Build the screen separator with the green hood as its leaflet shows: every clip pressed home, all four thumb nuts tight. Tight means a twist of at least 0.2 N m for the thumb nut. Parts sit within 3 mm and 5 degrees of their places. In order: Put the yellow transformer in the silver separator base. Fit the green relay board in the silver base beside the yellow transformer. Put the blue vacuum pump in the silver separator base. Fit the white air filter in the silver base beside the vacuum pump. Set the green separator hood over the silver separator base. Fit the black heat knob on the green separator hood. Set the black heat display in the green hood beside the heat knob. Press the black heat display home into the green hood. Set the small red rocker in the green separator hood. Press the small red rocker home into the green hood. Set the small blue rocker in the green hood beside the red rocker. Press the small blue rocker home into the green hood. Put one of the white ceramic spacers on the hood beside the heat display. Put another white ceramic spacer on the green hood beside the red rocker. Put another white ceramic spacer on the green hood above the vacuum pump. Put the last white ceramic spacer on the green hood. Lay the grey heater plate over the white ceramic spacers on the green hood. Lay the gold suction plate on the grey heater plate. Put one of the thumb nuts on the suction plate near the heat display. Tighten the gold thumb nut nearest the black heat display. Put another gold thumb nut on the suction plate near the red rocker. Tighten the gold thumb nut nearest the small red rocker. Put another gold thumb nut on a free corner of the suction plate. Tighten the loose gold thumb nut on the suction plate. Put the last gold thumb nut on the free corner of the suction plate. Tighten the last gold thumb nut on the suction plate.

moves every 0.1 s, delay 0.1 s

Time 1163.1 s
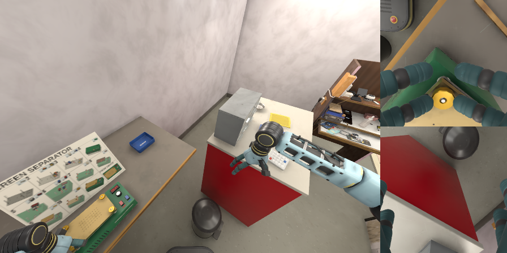C543 R565631322501600500400501500111t519434631i519566631m481566631r481434631e617578266 L389671256501600491400500491016t519516609i519484609m481483609r481517609e418602191 E500543

Lt500495500i500505500m500499500
Lt500495500i500505500r500500499
Lt500495500i500505500
Lt500495500i500505500
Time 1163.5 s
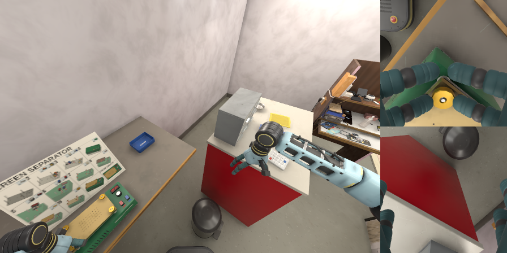C543 R565631322501600500400501500111t519434631i519566631m481566631r481434631e617578266 L389671256501600491400500491005t519510609i519489609m481482609r481517609e418602191 E500543

Lt500495500i500505500
Lt500501500i500500499m500501500r500499500
Lt500499498i500503497m500505497r500495498
hold
Lt500497499i500504498m500505498r500495498
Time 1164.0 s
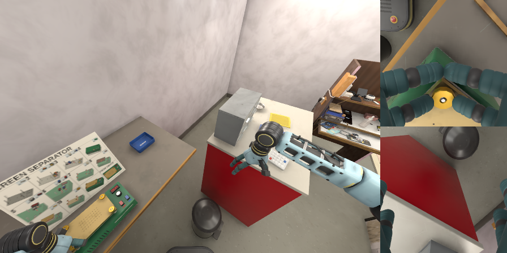C543 R565631322501600500400501500111t519434631i519566631m481566631r481434631e617578266 L389671256501600491400500491000t519507608i519493608m481484609r481516609e418602191 E500543

hold
Lt500498499m500504499
Lt500498498i500504497m500505498r500495498
Lt500497498i500505497r500494497
Li500505496m500506497
Lt500497498i500506496r500493496
Lt500496498m500507496
Lt500496497i500507495m500508495r500492495
Lr500491495
Lt500495497i500508495m500509495
Lt500495496i500508494m500510494r500490494
hold
Lt500494496i500509493m500511493r500489493
Lt500494496
Lt500494495i500510492m500512492r500488492
Li500511491r500487491
Lt500493495m500513492
Lt500493494i500511490m500514490r500486490
Li500512490
Lt500492494i500512489m500515490r500485489
Lt500492494i500513489m500515489
Lt500492493i500513488r500484488
Lm500516488
Lt500491493i500514488r500483487
Lt500491493i500514487m500517487r500483486
Lt500491492i500515486m500518486r500482485
Lt500490492
Li500515485m500518485r500481484
Lt500490491i500516485m500519484
Li500516484r500480483
Lt500489491i500517484m500520484
Lt500489490i500517483m500520483r500480482
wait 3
L499502499500502500500t500489491
L499502498500503500500
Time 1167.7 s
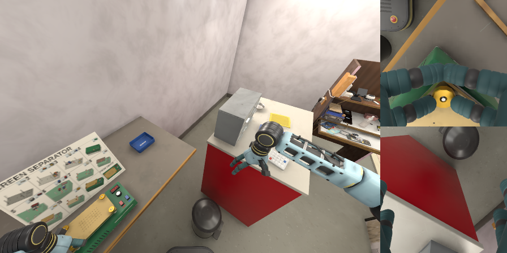C543 R565631322500600500400500500111t519434631i519566631m481566631r481434631e617578266 L389670256500600491400500491000t519505607i519495607m481485608r481515608e418602191 E500543

L499502498499504500500
hold
hold
hold
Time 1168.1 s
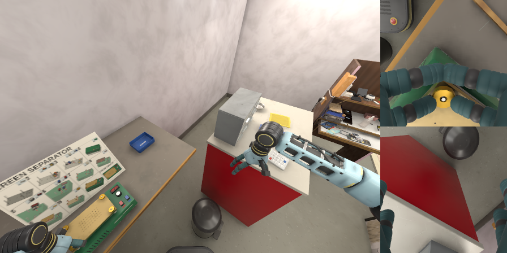C543 R565631322500600500400500500111t519434631i519566631m481566631r481434631e617578266 L389670256500600491400500495000t519505607i519495607m481485608r481515608e417602191 E500543

L499502499500501499500
hold
hold
hold
hold
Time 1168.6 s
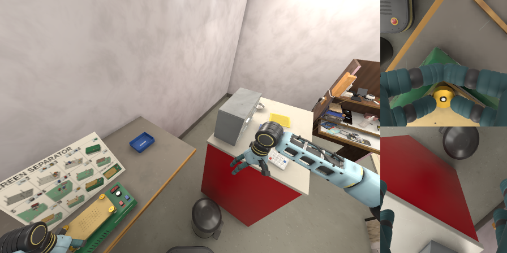C543 R565631322500600500400500500111t519434631i519566631m481566631r481434631e617578266 L389670257501600491400500495000t519505607i519495607m481485608r481514608e417602191 E500543

L499502499500502500500
L499502499500503500500
L499502499499504500500
L499502498499505500500
hold
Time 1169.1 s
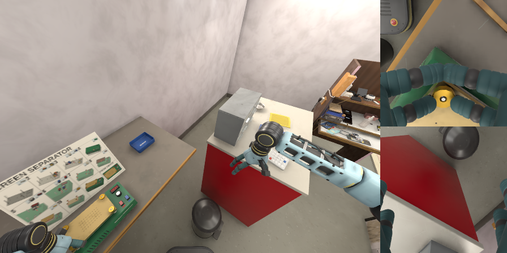C543 R565631322500600500400500500111t519434631i519566631m481566631r481434631e617578266 L389670257500600491400500498000t519505607i519495607m481485608r481514608e417602191 E500543

hold
L499502499
hold
hold
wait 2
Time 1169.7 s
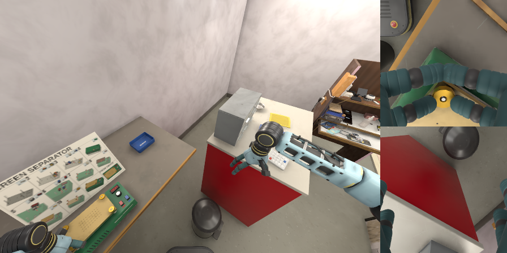C543 R565631322500600500400500500111t519434631i519566631m481566631r481434631e617578266 L389670256500600491400500500000t519505607i519495607m481486608r481514608e416601191 E500543

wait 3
L499502499500502500500
L499502499500503500500
L499502499500504500500
L499502499500504500500
hold
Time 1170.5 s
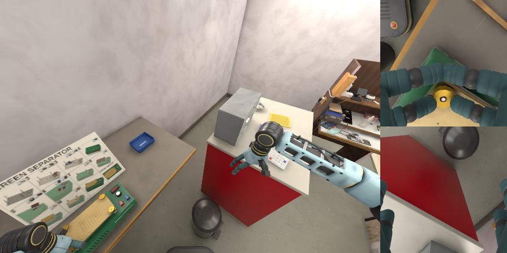C543 R565631322500600500400500500111t519434631i519566631m481566631r481434631e617578266 L389670256499600491400500503000t519505607i519495607m481486608r481514608e416601191 E500543

L499502498
hold
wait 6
L499502499499503499500
L499502499499504499500
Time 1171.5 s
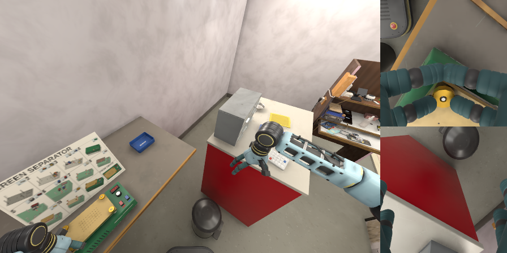C543 R565631322500600500400500500111t519434631i519566631m481566631r481434631e617578266 L389670256499600491400500504000t519505607i519495607m481486608r481514608e415600191 E500543

L499502499499505500500
L499502499500505500500r500480483
hold
hold
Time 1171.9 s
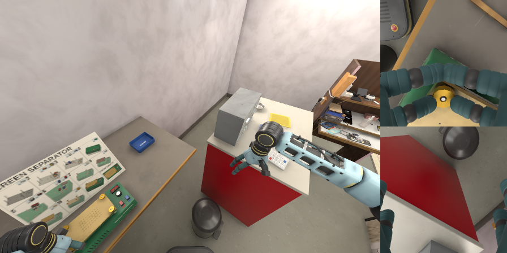C543 R565631322500600500400500500111t519434631i519566631m481566631r481434631e617578266 L388670257499600491400500508000t519505607i519495607m481486608r481514608e415600191 E500543

hold
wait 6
L499500499500500500500
hold
hold
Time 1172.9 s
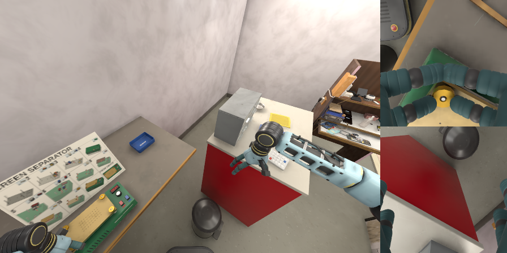C543 R565631322500600500400500500111t519434631i519566631m481566631r481434631e617578266 L389670257499600491400500508000t519505607i519495607m481485608r481514608e415600191 E500543

hold
L500500499500500500500
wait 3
Lt500490491i500516484r500481483
Lt500496496i500509491m500514489r500487489
Lt500510502i500493500m500500498r500500498
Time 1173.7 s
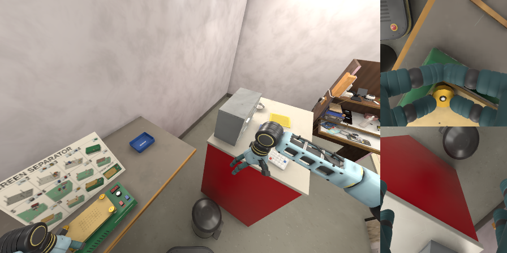C543 R565631322501600500400501500111t519434631i519566631m481566631r481434631e617578266 L389670256499600491400500507000t519505607i519495607m481485608r481514608e415600191 E500543

Lt500520504i500480503m500490502r500511502
Li500479504m500487503r500513503
Lt500513502r500512503
Lm500494501r500506501
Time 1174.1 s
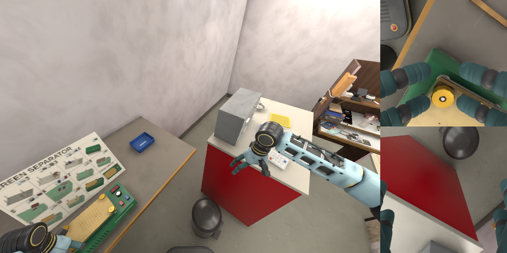C543 R565631322501600500400501500111t519434631i519566631m481566631r481434631e617578266 L389670256499600491400500508031t519524611i519477610m481475611r481524611e415600191 E500543

hold
hold
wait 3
L500496499500502500500
L499491498499503500500
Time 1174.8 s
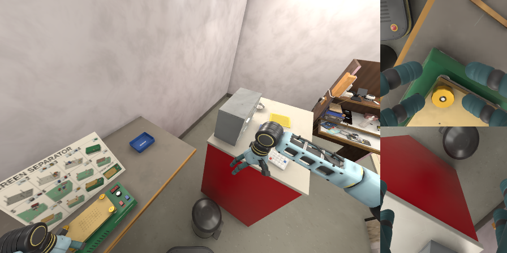C543 R565631322501600500400501500111t519434631i519566631m481566631r481434631e617578266 L389670256499600491400500508036t519526611i519474611m481474611r481526611e415600191 E500543

L499483498
L499478498
L499482498
L499489498
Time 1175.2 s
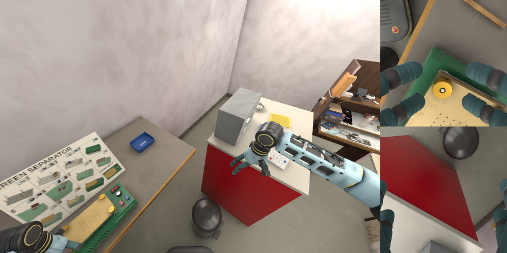C543 R565631322501600500400501500111t519434631i519566631m481566631r481434631e617578266 L388664256499600491401500510036t519526611i519474611m481474611r481526611e414598189 E500543

hold
L500498499
hold
hold
L499488506t500512510i500486512m500487512r500513512
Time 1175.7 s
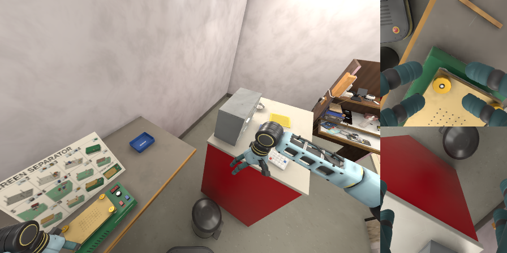C543 R565631322501600500400501500111t519434631i519566631m481566631r481434631e617578266 L388663256499600490401500510036t519526611i519474611m481474611r481526611e414598189 E500543

L499476513t500521519i500474521m500474521r500525521
L498466519t500535518i500465518m500465518r500535518
L498463521t500528510i500471510m500471510r500529510
L497462522r500518502
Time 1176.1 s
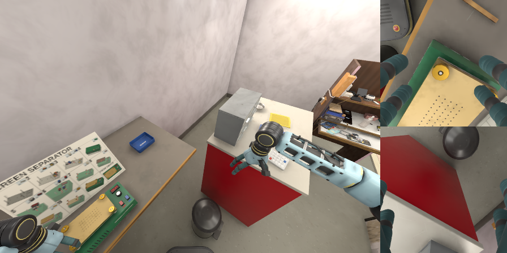C543 R565631322501600500400501500111t519434631i519566631m481566631r481434631e617578266 L388656260499600491401500510093t519555631i519446631m481446630r481554630e410598193 E500543

L496463521t500506500
L496462520e475496519
L498464519e471487517
L499474513
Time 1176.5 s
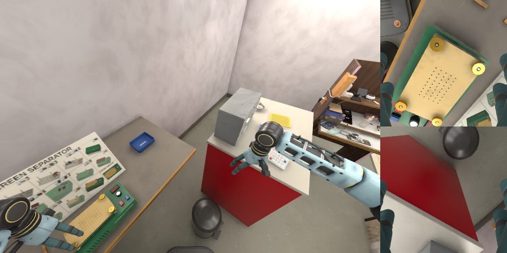C543 R565631322501600500400501500111t519434631i519566631m481566631r481434631e617578266 L387645266499600490401500510112t519566631i519434631m481434631r481566631e405598197 E500543

hold
L500494502
hold
hold
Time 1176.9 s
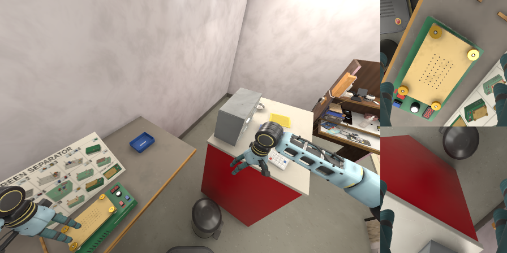C543 R565631322501600500400501500111t519434631i519566631m481566631r481434631e618578266 L387639270499600490401500510112t519566631i519434631m481434631r481566631e399595200 E500543

hold
hold
hold
hold
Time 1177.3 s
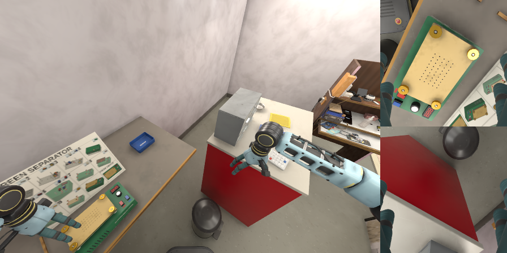C543 R565631322501600500400501500111t519434631i519566631m481566631r481434631e617578266 L386639270499600490401500510112t519566631i519434631m481434631r481566631e399595200 E500543

hold
hold
hold
hold
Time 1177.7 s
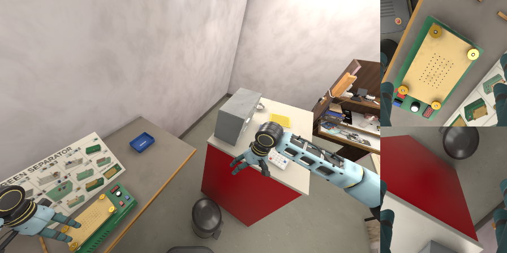C543 R565631322501600500400501500111t519434631i519566631m481566631r481434631e617578266 L386639270499600490401500510112t519566631i519434631m481434631r481566631e399595200 E500543

done
